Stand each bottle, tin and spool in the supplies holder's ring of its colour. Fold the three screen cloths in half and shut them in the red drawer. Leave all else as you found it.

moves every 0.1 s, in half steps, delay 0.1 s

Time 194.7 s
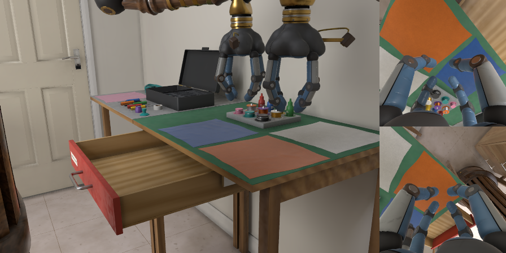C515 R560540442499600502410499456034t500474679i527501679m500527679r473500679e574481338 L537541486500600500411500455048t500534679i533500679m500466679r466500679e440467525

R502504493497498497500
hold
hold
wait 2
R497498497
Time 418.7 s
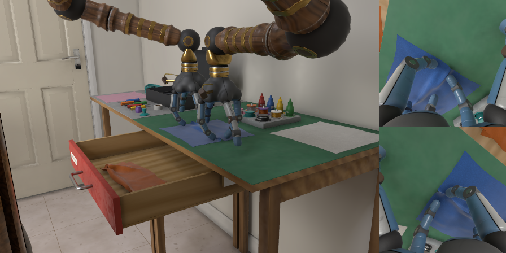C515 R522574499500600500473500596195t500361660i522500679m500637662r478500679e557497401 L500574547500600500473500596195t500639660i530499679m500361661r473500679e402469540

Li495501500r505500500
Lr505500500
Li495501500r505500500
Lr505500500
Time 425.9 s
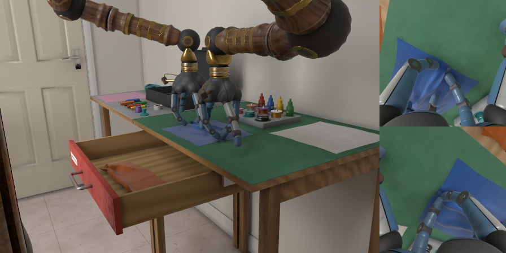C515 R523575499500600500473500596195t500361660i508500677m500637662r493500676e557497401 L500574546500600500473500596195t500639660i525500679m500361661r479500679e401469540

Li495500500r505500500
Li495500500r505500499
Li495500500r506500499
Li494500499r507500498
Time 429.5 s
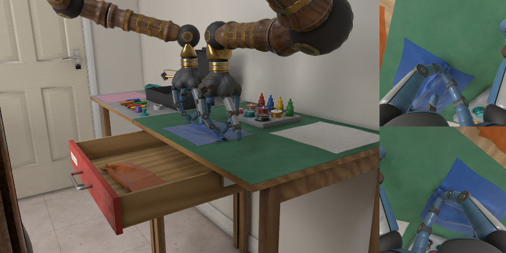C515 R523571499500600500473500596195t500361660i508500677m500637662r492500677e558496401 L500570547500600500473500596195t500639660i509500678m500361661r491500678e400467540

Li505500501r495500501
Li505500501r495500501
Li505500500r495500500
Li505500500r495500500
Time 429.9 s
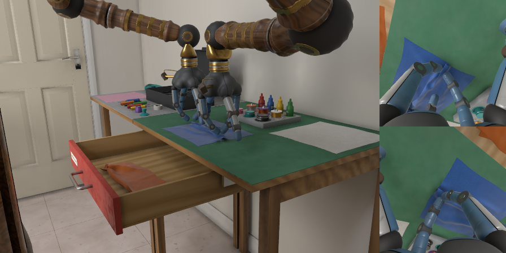C515 R523571499500600500473500596195t500361660i508500677m500637662r492500677e558496401 L500570546500600500473500596195t500639660i516500679m500361661r485500678e400467540

Li505500500r495500500
Li505500500r495500500
Li505500500r495500500
Li505500500r495500500
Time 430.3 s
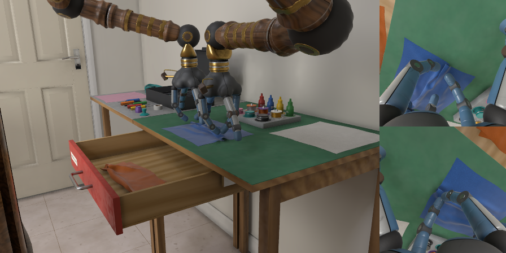C515 R523571499500600500473500596195t500361660i508500677m500637662r492500677e558496401 L500570546500600500473500596195t500639660i521500678m500361661r479500678e400467540

Li506500500r494500500
Li506500501r493500501
Ri502500501r497500501
Ri505500501r495500501
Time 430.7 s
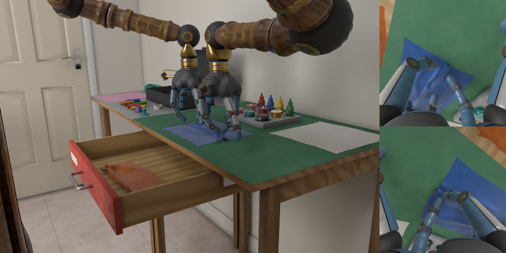C515 R523571499500600500473500596195t500361660i508500677m500637662r492500677e558496401 L500570546500600500473500596195t500639660i528500679m500361661r472500678e400467540

Rr495500501
Ri505500501r495500501
Ri505500501r495500501
Ri505500500r495500500
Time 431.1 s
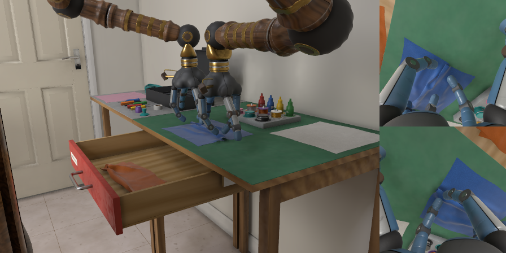C515 R523571499500600500473500596195t500361660i514500679m500637662r486500678e558496401 L500570546500600500473500596195t500639660i529500679m500361661r470500679e400467540

Ri505500500r495500500
Ri505500500r495500500
Ri505500500r495500500
Ri505500500r495500500
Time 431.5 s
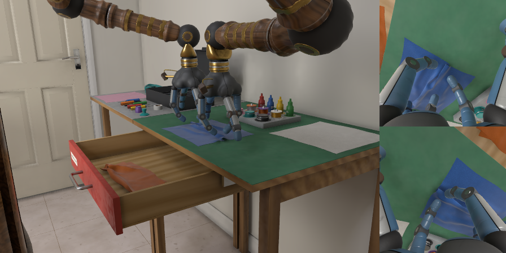C515 R523571499500600500473500596195t500361660i520500678m500637662r480500678e558496401 L500570546500600500473500596195t500639660i529500679m500361661r470500679e400467540

Ri505500500r494500501
Ri506500501r494500501
Rr496500501
hold
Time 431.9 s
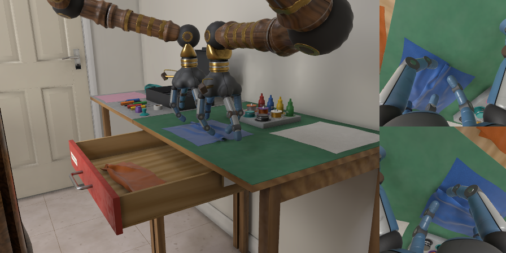C515 R523571499500600500473500596195t500361660i526500679m500637662r474500679e558496401 L500570546500600500473500596195t500639660i529500679m500361661r470500679e400467540

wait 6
R500500497
R500502497 L500502497
R499504496 L500504497
R497506497 L497506497
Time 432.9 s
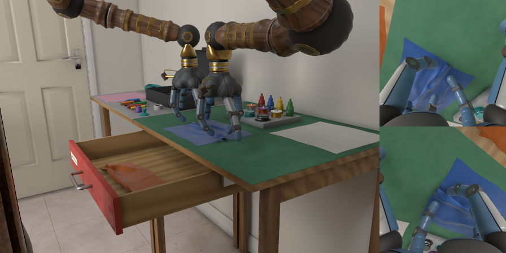C515 R523571499500600500473500596195t500361660i527500679m500637662r473500679e558496401 L500571546500600500473500596195t500639660i529500679m500361661r470500679e401468540

R499506498 L497506497
R500506497 L500506497
R500506497 L500506497
R500506497 L499506498
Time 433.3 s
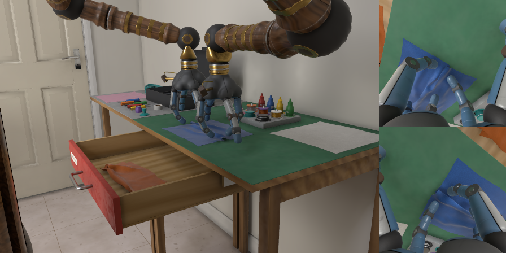C515 R523573499500600500473500596195t500361660i527500679m500637662r473500679e558497401 L500572546500600500473500596195t500639660i529500679m500361661r470500679e401469540

R500504497 L499504498
R500502497 L499502498
hold
hold
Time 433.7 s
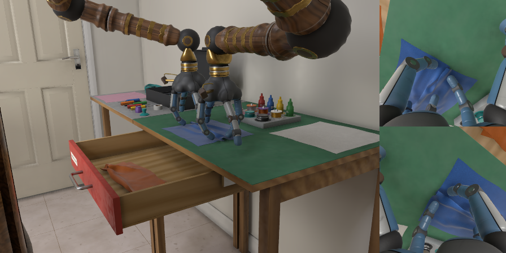C515 R523574499500600500473500596195t500361660i527500679m500637662r473500679e557498401 L500574546500600500473500596195t500639660i529500679m500361661r470500679e401470540

L500498497
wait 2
R499500498
L500500497
R499500496 L500502497
hold
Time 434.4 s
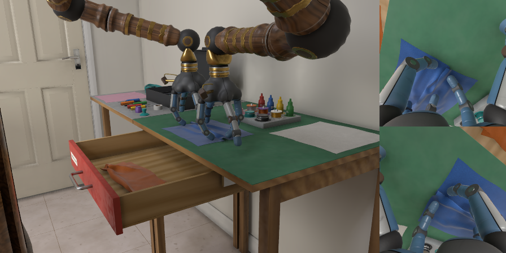C515 R523574500500600500473500596195t500361660i527500679m500637662r473500679e557498401 L500574546500600500473500596195t500639660i529500679m500361661r470500679e401470540

hold
Ri500499500
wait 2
Li505500499r495500499
hold
Li505500499r495500499
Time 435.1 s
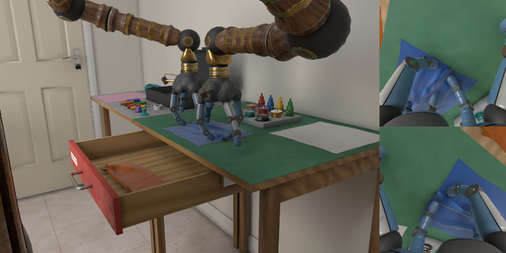C515 R523574499500600500473500596195t500361660i527501679m500637662r473500679e557498401 L500574546500600500473500596195t500639660i530500678m500361661r469500678e401470540

Li506500500r494500500
Li507500501r493500500
Li508500501r492500501
Li508500501r492500501
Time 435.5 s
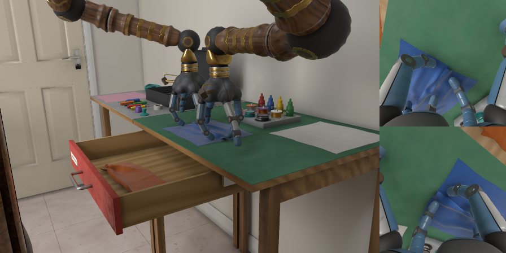C515 R523574499500600500473500596195t500361660i527501679m500637662r473500679e557498401 L500575546500600500473500596195t500639660i535500677m500361661r463500677e401470540

Li508500501r491500501
Li508500501r491500501
hold
hold
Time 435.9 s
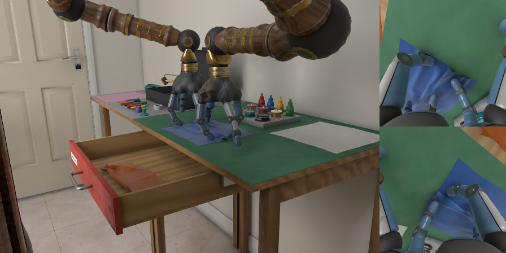C515 R523574499500600500473500596195t500361660i527501679m500637662r473500679e557498401 L500574546500600500473500596195t500639660i542500678m500361661r454500678e401470540

hold
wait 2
Rr495500500
hold
Rr495500499
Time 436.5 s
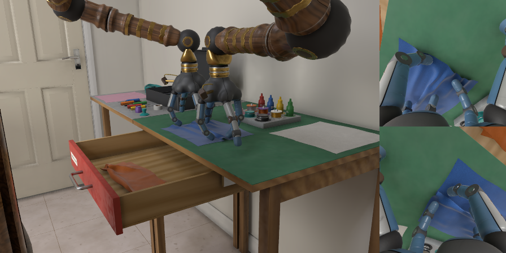C515 R523574499500600500473500596195t500361660i527501679m500637662r472500679e557498401 L500574546500600500473500596195t500639660i545500678m500361661r452500678e401470540

Rr495500499
Rr494500500
Rr493500501
Rr492500501
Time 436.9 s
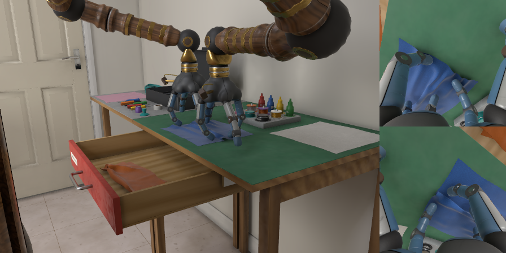C515 R523574499500600500473500596195t500361660i527501679m500637662r464500678e557498401 L500574546500600500473500596195t500639660i545500678m500361661r452500678e401470540

hold
hold
hold
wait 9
R500494497 L499494498
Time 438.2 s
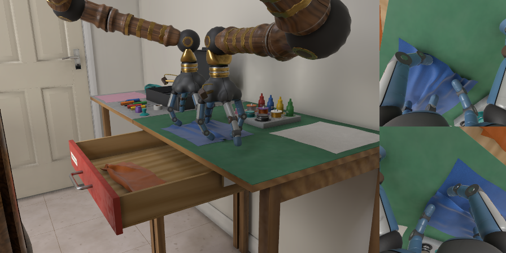C515 R523574499500600500473500596195t500361660i527500679m500637662r459500679e557498401 L500574546500600500473500596195t500639660i545500678m500361661r452500678e401470540

R500488497 L499490498
R499482498 L500484497
R499480498 L500478497
R499484498 L500482497
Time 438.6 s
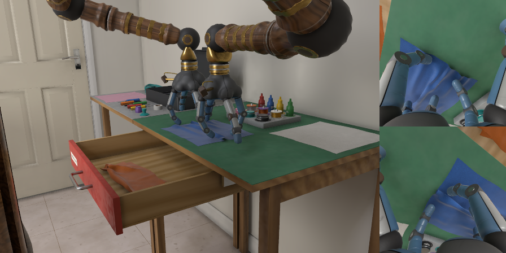C515 R523572499500600500473500596195t500361660i527500679m500637662r458500679e558497401 L500572546500600500473500596195t500639660i547500678m500361661r450500679e401469540

hold
hold
R500498497 Li495500501r506500501
Lr505500501
Li495500501r505500501
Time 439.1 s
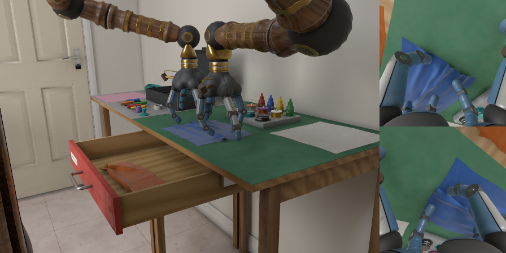C515 R523571500500600500473500596195t500361660i527500679m500637662r458500679e558497401 L500571546500600500473500596195t500639660i546500679m500361661r451500679e400468540

Li495500501r505500501
Li495500501r505500501
Li495500501r505500501
Li494500500r506500500
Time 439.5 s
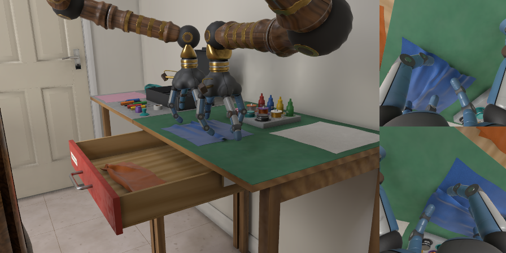C515 R523570499500600500473500596195t500361660i527500679m500637662r458500679e558497401 L500571546500600500473500596195t500639660i540500680m500361661r458500681e400468540

Li493500499r507500500
Li492500499r508500499
Li493500499r508500499
Lr507500498
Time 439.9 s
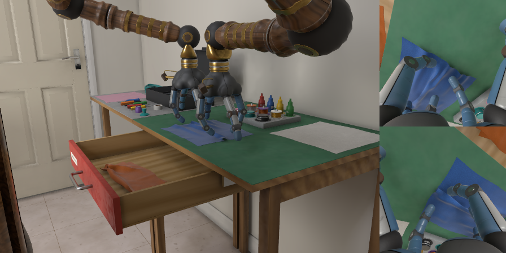C515 R523571499500600500473500596195t500361660i527500679m500637662r458500679e558497401 L500571546500600500473500596195t500639660i532500680m500361661r465500681e400468540

hold
Rr505500501
hold
Rr505500501
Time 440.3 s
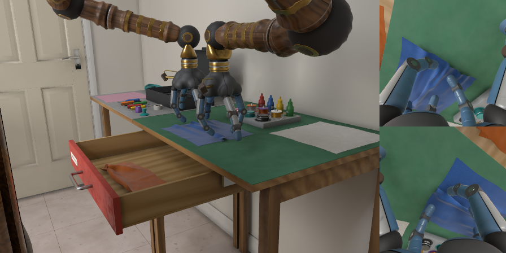C515 R523571499500600500473500596195t500361660i527500679m500637662r458500679e558497401 L500571546500600500473500596195t500639660i528500679m500361661r472500679e400468540

Rr505500501
Rr506500500
Rr507500499
Rr508500498
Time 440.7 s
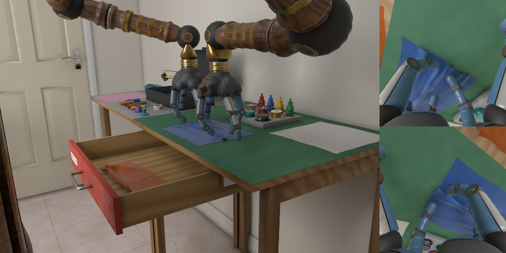C515 R523571499500600500473500596195t500361660i527500679m500637662r465500680e558497401 L500571546500600500473500596195t500639660i527500679m500361661r472500679e400468540

hold
hold
Rr501500500
hold
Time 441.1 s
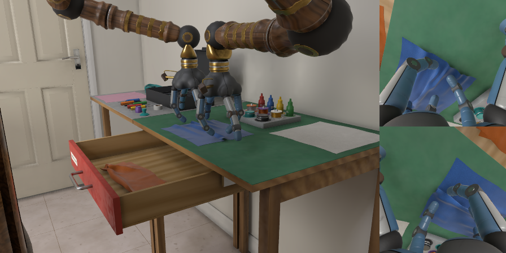C515 R523571499500600500473500596195t500361660i527500679m500637662r473500679e558497401 L500571546500600500473500596195t500639660i527500679m500361661r472500679e400468540

hold
R496498495 L496496495
R493498495 L492496494
R491496492 L487494490
R485496489 L483494488
R484498487 L480496485
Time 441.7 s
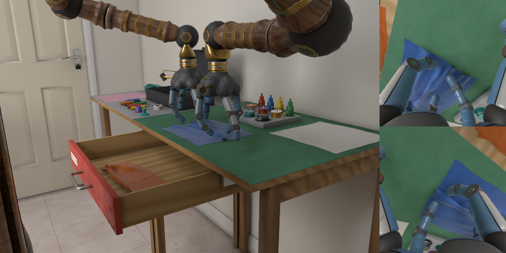C515 R521570499500600500473500596195t500361660i527500679m500637662r473500679e558497401 L499570546500600500473500596195t500639660i527500679m500361661r472500679e399468540

R481498487 L479496484
R483496488 L476496483
R483498488 L476496483
R484498487 L476498483
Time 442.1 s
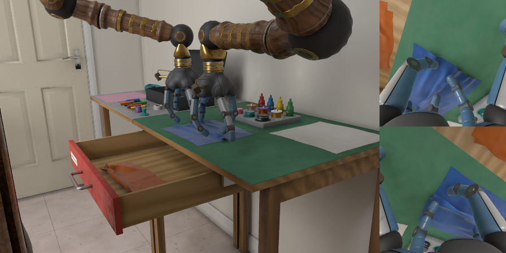C515 R518570497500600500473500596195t500361660i527500679m500637662r473500679e558498400 L495570543500600500473500596195t500639660i527500679m500361661r472500679e394468539

R484498487 L476500481
R484500487 L475500482
R483502488 L475500482e485496497
R487504490 L479502484
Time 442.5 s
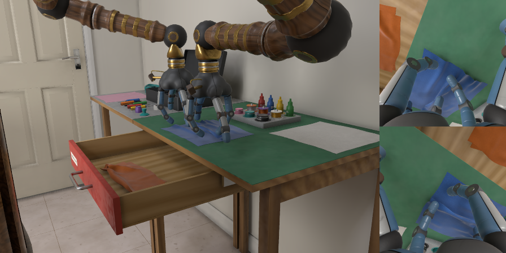C515 R514570495500600500473500596195t500361660i527500679m500637662r473500679e557500399 L488570540500600500473500596195t500639660i527500679m500361661r472500679e388468538

R490508490 L484506487
R492512494 L487512490
R495516494 L491516492
R496514495 L496514495
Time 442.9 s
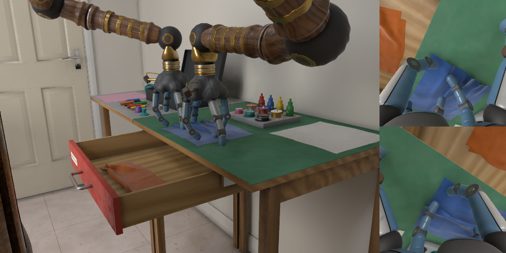C515 R512572493500600500473500596195t500361660i527500679m500637662r473500679e556501399 L484572537500600500473500596195t500639660i527500679m500361661r472500679e385468538

R497510497 L497508497
hold
L500502497
hold
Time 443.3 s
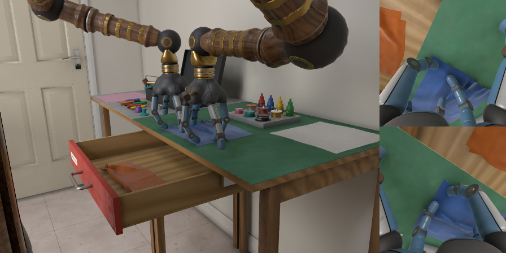C515 R511574493500600500473500596195t500361660i527500679m500637662r473500679e556502399 L484574537500600500473500596195t500639660i527500679m500361661r472500679e385469537

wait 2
R499502496 L497500497
R495502494e501496504
R491502492 L495500494i501500500
R487502490 L491500492
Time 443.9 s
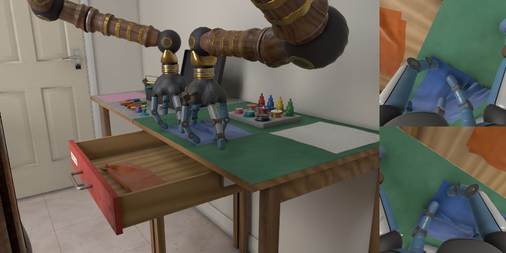C515 R511574493501600500473500596195t500361660i526500679m500637662r472500679e556502399 L484574537500600500473500596195t500639660i526500679m500361661r472500679e385469537

R483502488 L487500490r501500500
R481502487 L487500490
R481502487 L487500490
R484502487 L487500490
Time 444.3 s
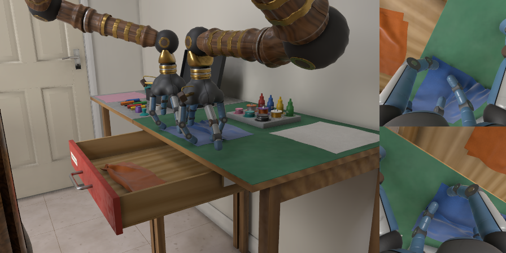C515 R508574492501600500473500596195t500361660i527500679m500637662r470501680e556502399 L482574536501600500473500596195t500639660i527500678m500361661r471500679e383470537

R484502487 L487500490
R484502487 L487500490
R483502488 L487500490
R483502488 L488500492
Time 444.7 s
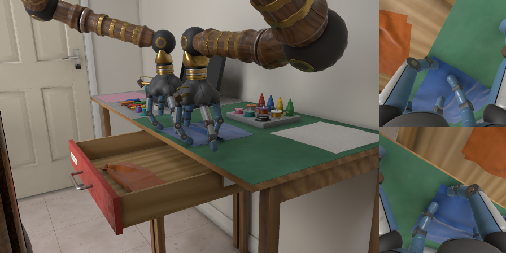C515 R505574490501600500473500596195t500361660i527500679m500637662r470501680e555503398 L479574534501600500473500596195t500639660i527500678m500361661r471500679e380469536

R485502489 L488500492
R485502489 L488500492
R488502492 L492500494
R491502492 L493500495
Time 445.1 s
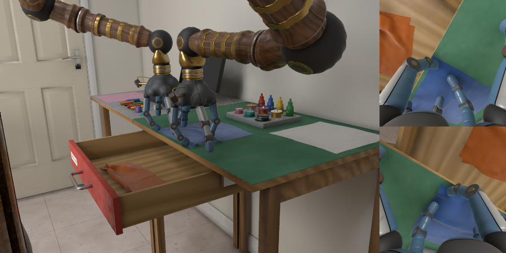C515 R503574488501600500473500596195t500361660i527500679m500637662r470501680e555504398 L477574533501600500473500596195t500639660i527500678m500361661r471500679e378469535

hold
hold
hold
R497498497 L499496496
R497492497 L499490496
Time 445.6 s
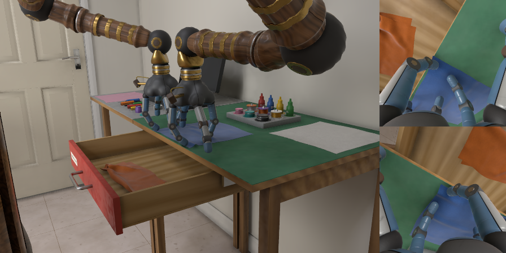C515 R502574488501600500473500596195t500361660i527500679m500637662r470501680e554505398 L476574533501600500473500596195t500639660i527500678m500361661r471500679e377469535

R497484497 L499484498
R500480497 L499480498
R500484497 L500482497
R500490497
